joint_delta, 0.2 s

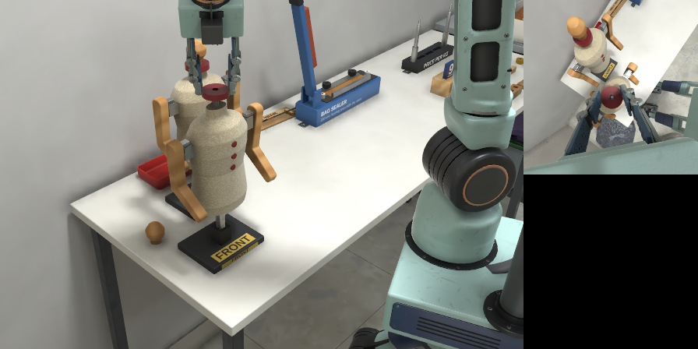R joints -36 2 -23 99 -20 75 81, 460 -3 362, 16 -32 -93, -90 -45 0, 43. Torso joints 284. Camera 28 842 799, 31 -77 -55, -92 -38 1

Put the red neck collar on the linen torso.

R501501500508500492503491
